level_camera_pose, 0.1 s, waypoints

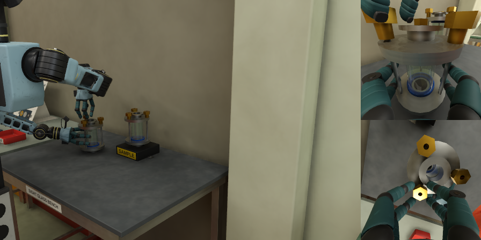R -472 442 1690, 0 100 0, -24 0 -97, 21, tips 19 -19 131, 19 19 131, -19 19 131, -19 -19 131. L -456 543 1650, 97 17 16, 17 0 -99, 84, tips 19 50 132, 19 -51 132, -19 -51 132, -19 50 132. Base. Camera 617, 0 27 96, 100 0 0
R382610672500600500476500403021t500500500i500500500m500500500r500500500 L386636662597517516517500401084t500500500i500500500m500500500r500500500 B500500500

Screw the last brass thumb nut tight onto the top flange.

R382610672500600500540500408022r500498500 L386636663597517516516500401070t500479501i500533499m500527499r500474499
